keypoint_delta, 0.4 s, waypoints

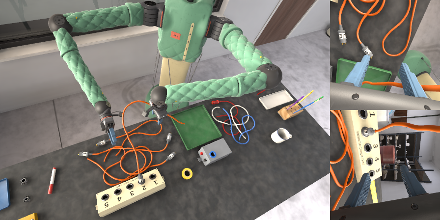R -168 961 353, 40 15 -90, 21 -97 -6, 56. L 55 889 473, 0 100 0, -47 0 88, 56. Camera 1986, 10 86 50, 99 -11 0

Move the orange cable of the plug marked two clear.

R500500500 L500500500
